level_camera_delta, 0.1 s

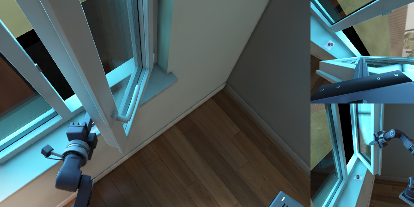R -213 823 303, 2 53 85, -7 -84 53, 0. Camera 1198, 0 92 39, 100 0 0

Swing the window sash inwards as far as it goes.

R524500490500501500500
